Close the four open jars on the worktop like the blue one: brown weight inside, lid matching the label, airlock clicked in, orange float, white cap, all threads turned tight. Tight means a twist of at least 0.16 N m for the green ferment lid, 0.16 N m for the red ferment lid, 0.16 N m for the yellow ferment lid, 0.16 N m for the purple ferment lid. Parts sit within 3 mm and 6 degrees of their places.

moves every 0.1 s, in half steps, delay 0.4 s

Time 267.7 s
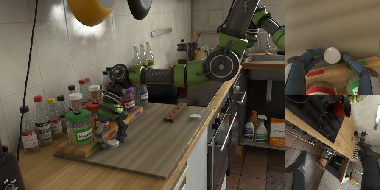C516 R623561629476565572479424562126t500425646i512574647m488574647e656546524 L463613481501600500428500431051t500535645i512466646m488467646e557545467

Lt500496500i500505500m500504500
Lt500496500i500505500m500504500
Lt500501500i500499500m500504500
Lt500495499i500504499
Lt500484495i500512497m500510497
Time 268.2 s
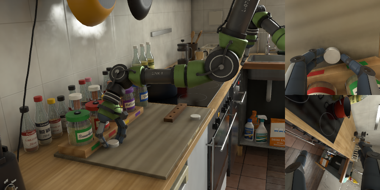C516 R623561629476565572479424562126t500425646i512574647m488574647e656546524 L463613481501600500428500431038t500528645i512473647m488473646e557545467

Lt500474490i500519494m500517494
Lt500474489i500520493m500519493
Lt500475490i500522493m500521493
hold
L502490499t500476491
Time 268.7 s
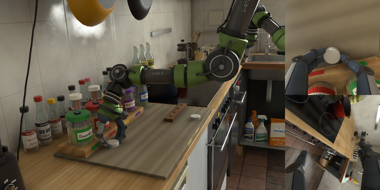C516 R623561629476565572479424562126t500425646i512574647m488574647e656546524 L463613481501600500428500431033t500525644i512475646m488474646e557545467

L502476499500502500500
L503448501500504500500
L502416504500506500500
L502386508500508500500
L502368513500510500500
L501358520500514500500
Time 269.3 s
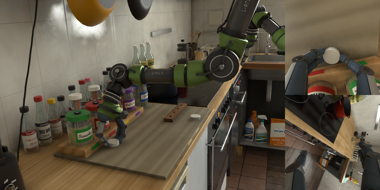C516 R623561629476565572479424562126t500425646i512574647m488574647e656546524 L463611481501600500428500431033t500525644i512475646m488474646e558545467

L500356527500516500500
L498358538500520500500
L498364552500524500500
L499372567501528497500
L498382583501534497500
